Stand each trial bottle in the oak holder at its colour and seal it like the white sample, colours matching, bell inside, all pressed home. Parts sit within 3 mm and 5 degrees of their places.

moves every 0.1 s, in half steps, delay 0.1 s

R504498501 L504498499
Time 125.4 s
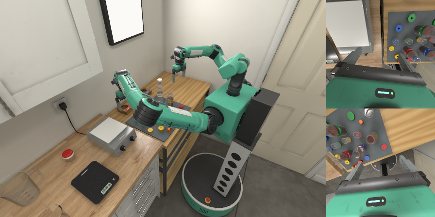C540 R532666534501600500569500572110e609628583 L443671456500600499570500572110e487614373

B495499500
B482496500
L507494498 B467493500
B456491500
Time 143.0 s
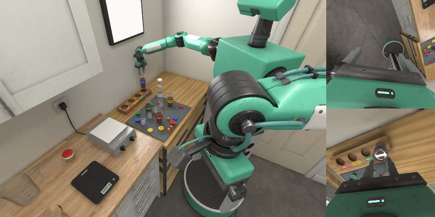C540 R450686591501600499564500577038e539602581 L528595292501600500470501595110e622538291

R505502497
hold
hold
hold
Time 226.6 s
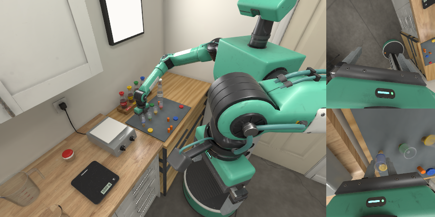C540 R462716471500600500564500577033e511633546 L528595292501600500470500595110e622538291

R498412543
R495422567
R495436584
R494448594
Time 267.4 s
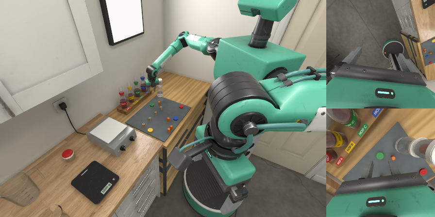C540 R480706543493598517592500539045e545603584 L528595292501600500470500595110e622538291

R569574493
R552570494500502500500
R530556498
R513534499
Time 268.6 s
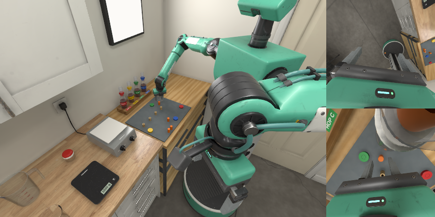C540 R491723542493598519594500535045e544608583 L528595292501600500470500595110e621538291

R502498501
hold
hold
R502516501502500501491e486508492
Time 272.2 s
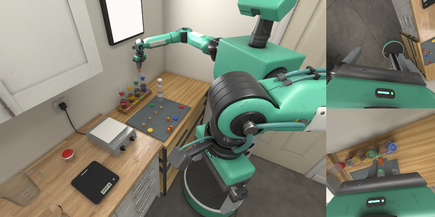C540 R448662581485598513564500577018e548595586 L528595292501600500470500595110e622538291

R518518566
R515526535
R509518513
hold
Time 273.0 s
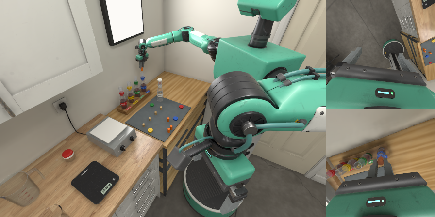C540 R450667591484598514564499577018e551594587 L528595292501600500470500595110e621538291

hold
R503496497
hold
hold
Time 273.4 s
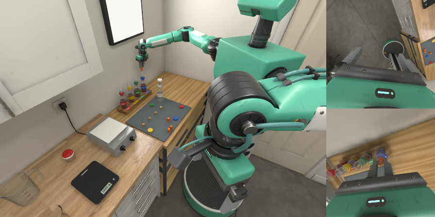C540 R450667591484598514564499577018e551594587 L528595292501600500470500595110e621538291

hold
R504514499
R505528497
R503532497
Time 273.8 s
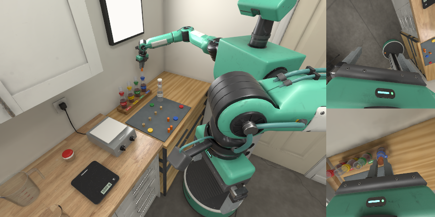C540 R451669591485598514564499577018e551594587 L528595292501600500470500595110e621538291

R502526499
R502522501
R502518501
R504516499
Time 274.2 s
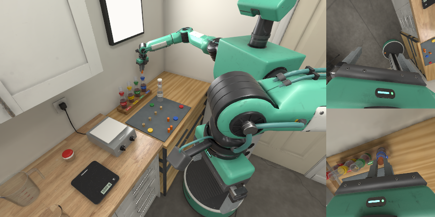C540 R451675591484598514564499577018e549595587 L528595292501600500470500595110e621538291

R502514499
R502508499
hold
hold
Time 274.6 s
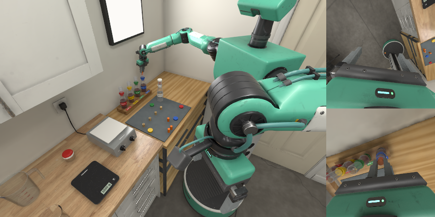C540 R451678591484598514564499577018e549596586 L528595292501600500470500595110e622538291

hold
R502496499500500500518
hold
hold
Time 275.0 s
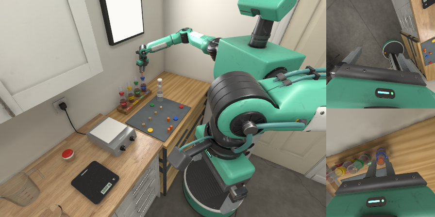C540 R451678591484598514564499577036e549596586 L528595292501600500470500595110e621538291

hold
R505486497
R506466493
R518460474
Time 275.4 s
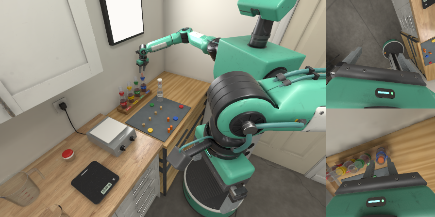C540 R451677590485598514564499577036e549596586 L528595292501600500470501595110e621538291

R536472442
R549490416
R556506408498498499500
R556518406495498496500
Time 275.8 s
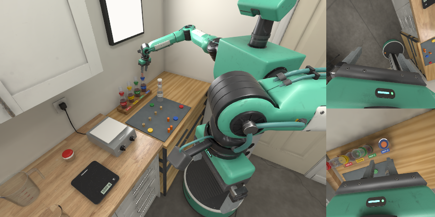C540 R458672577484598514564499577036e554592588 L528595292501600500470501595110e622538291

R553526409495500494500
R554532407495500494500
R553532409493500494500
R555532410493500494500
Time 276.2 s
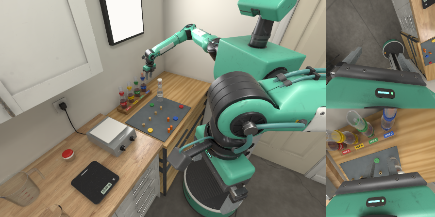C540 R470678557487599511563500577036e556590589 L528595292501600500470500595110e621538291

R555534410493500494500
R553536409493500494500
R553538411493500494500
R553540411494500492500
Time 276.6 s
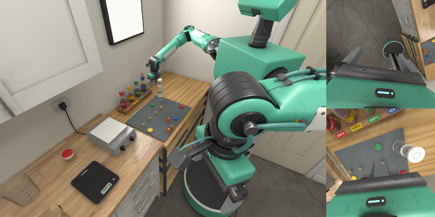C540 R482686537492599506564500577036e553593588 L528595292501600500470500595110e621538291

R554542414496500493500
R552542413495500494500e463534485
R552544413493500494500
R550542414495498496500
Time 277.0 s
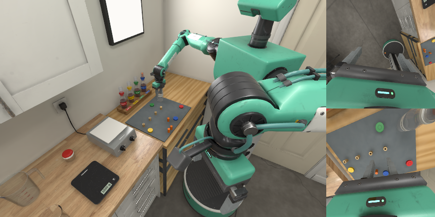C540 R494697516497600502564500577036e544602584 L528595292501600500470500595110e621538291

R551548417495500496500
R549550418497500497500
R549554418497500497500
R545558423
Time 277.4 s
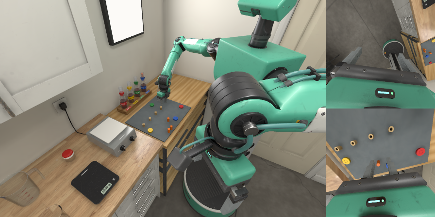C540 R504707500500600500563500577036e538611579 L528595292501600500470500595110e621538291

R540560434e463560456
R531558451
R519548470
R512532487
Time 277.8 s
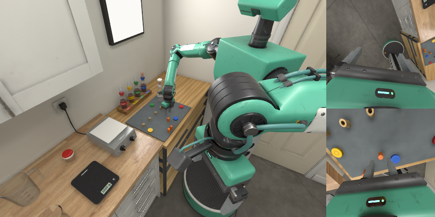C540 R511720487500600499564500577036e530624570 L528595292501600500470500595110e621538291

hold
hold
hold
hold
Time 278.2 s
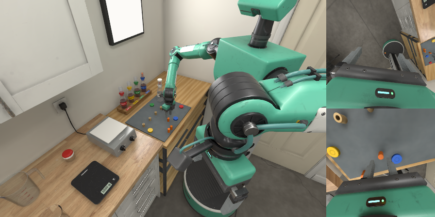C540 R512722486500600499564501577036e530627569 L528595292501600500470500595110e622538291

hold
R499500502
hold
R501500502
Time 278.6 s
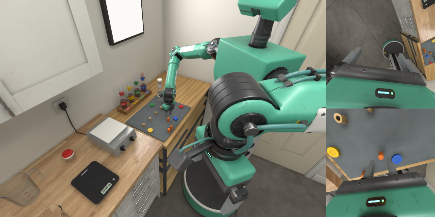C540 R511723486500600499564501577036e530627569 L528595292501600500470500595110e622538291

hold
hold
hold
R501516502501500498500
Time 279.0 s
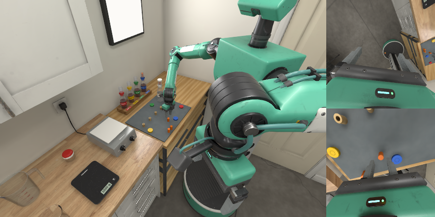C540 R511723486500600499564501577036e530627569 L528595292501600500470500595110e622538291

R501532504
R501534502
R502526501
R502514501
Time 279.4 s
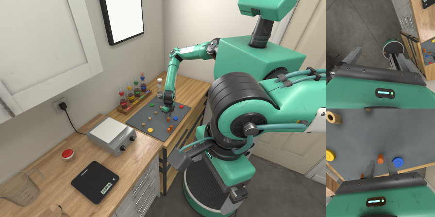C540 R511729487501600500564500577036e529629567 L528595292501600500470500595110e622538291

R502504501
hold
hold
R502498501500500500464
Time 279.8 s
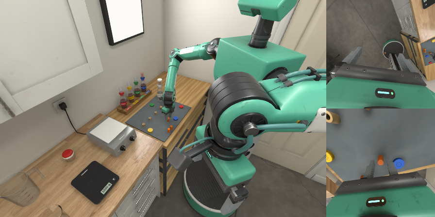C540 R511730487501600499564500577036e529630567 L528595292501600500470500595110e622538291

hold
hold
hold
R501488502
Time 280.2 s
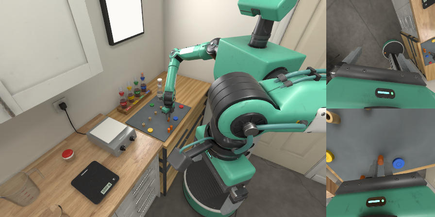C540 R511730487501600500564500577018e529630567 L528595292501600500470500595110e622538291

R499468504
R489446516
R474432534
R461426547
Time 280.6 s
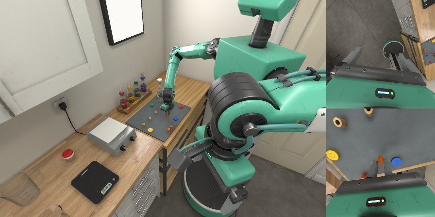C540 R509722489501600500564500577018e530626569 L528595292501600500470500595110e622538291

R453428555
R448432564
R446436565
R444438565
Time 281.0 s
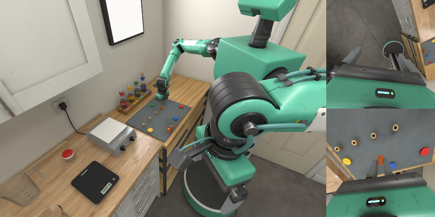C540 R498707501501600499564500577018e535614577 L528595292501600500470500595110e622538291

R446442565
R443442567
R443442569
R443444569
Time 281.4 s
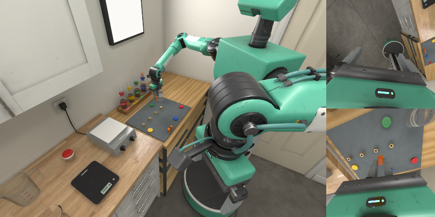C540 R485694516501600499563500577018e541605582 L528595292501600500470500595110e622538291

R443446569
R443448567
R440446570502500501500
R442450571
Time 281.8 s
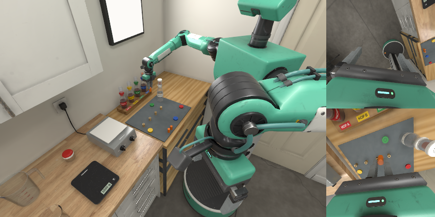C540 R472682531501600499564500577018e544600584 L528595292501600500470500595110e622538291

R440450570
R440452570
R440454570
R440458572
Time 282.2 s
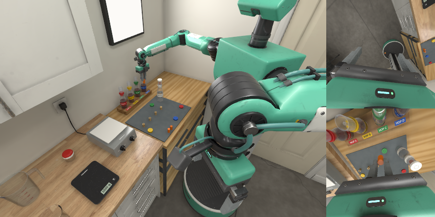C540 R458672546501600500563499577018e543599583 L528595292501600500470500595110e622538291

R437460573e468506482
R440468572e462506479
R440476572
R452494557
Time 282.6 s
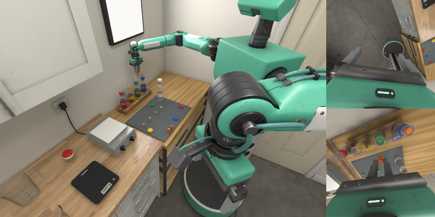C540 R444665562501600499563500577018e536600580 L528595292501600500470500595110e622538291

R471514535
R487520517
hold
hold
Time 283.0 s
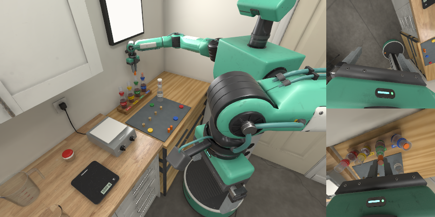C540 R438667570501600500563499577018e531603576 L528595292501600500470501595110e622538291

hold
hold
hold
hold
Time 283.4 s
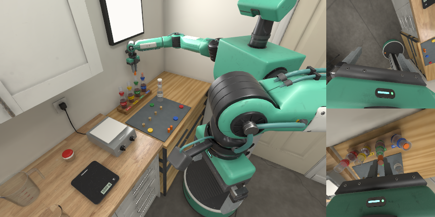C540 R438667569501600500563499577018e531603576 L528595292501600500470500595110e622538291

R503498497
hold
hold
hold
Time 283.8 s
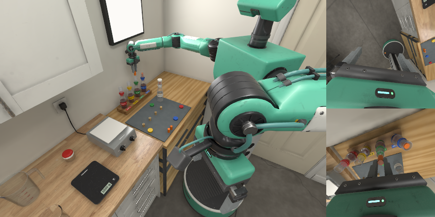C540 R438667569501600500563499577018e531603576 L528595292501600500470500595110e622538291

R502514499
R500528500
R500532500
R502526499
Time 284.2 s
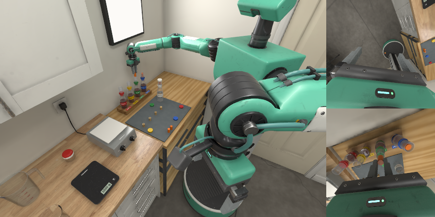C540 R438671569501600500563499577018e530604576 L528595292501600500470500595110e622538291

R502522499
R504518499
R504516499
R502516499
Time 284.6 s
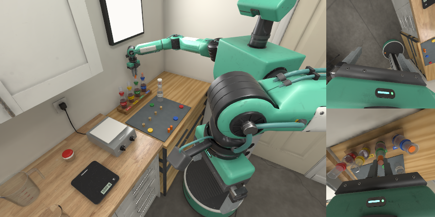C540 R438677569501600500563499577018e530606575 L528595292501600500470500595110e622538291

hold
R502500499
hold
hold
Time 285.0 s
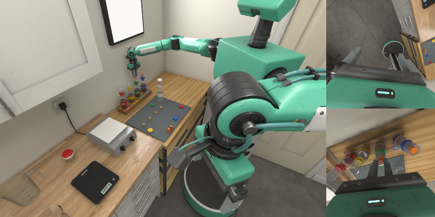C540 R438679569501600500563499577018e529606575 L528595292501600500470500595110e622538291

hold
hold
hold
R504496499
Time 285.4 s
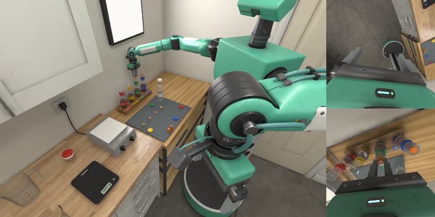C540 R438679569501600500563499577018e529606575 L528595292501600500470500595110e622538291

hold
hold
R502498501
R502498501500500500518
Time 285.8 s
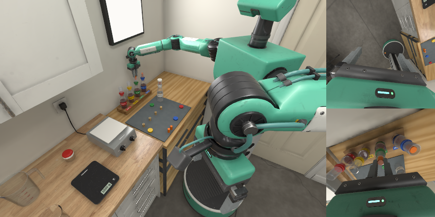C540 R438678569501600500563499577018e529606575 L528595292501600500470500595110e622538291

hold
hold
hold
R505494497
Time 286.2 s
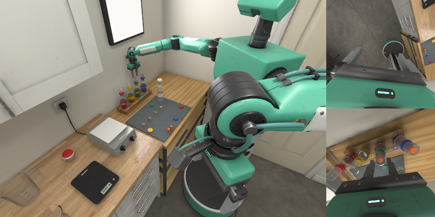C540 R438679569501600500563499577036e529606575 L528595292501600500470500595110e622538291

R506476493
R512460487
R531464459
R550478429
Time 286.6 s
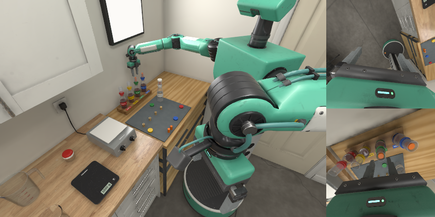C540 R439673567501600500563499577036e531605576 L528595292501600500470501595110e622538291

R559496413500508500500
R560510409500516500500
R560518407498520499500
R560524409498524499500
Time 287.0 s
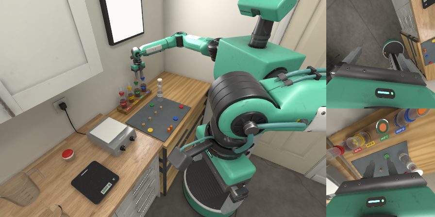C540 R451674548500600501569499572036e537602580 L528595292501600500470500595110e622538291

R562526410498528499500
R561528411498530499500
R559530411500534500500
R560532409500536500500e482512489
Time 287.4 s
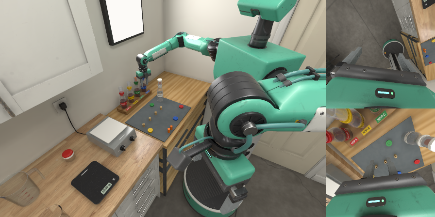C540 R466681526501600500585499553036e538603581 L528595292501600500470500595110e622538291

R559532413498536501500
R558532415498536501500
R559536413498536499500
R556534414500536500500
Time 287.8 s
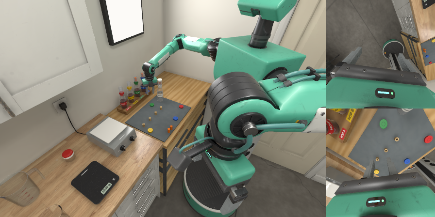C540 R478688507500600500596500528036e534608578 L528595292501600500470500595110e622538291

R558536415500536500500
R558540415498534499500
R558540415498532499500
R557540417499530502500e463548456
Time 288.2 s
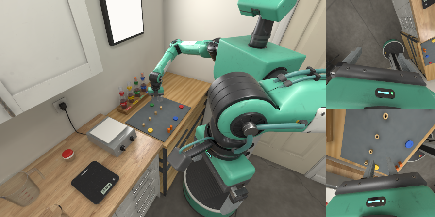C540 R491697488500600500600500502036e528617571 L528595292501600500470500595110e622538291

R555542418499526502500
R555546418500522500500
R555550418498516499500
R554552422498510499500
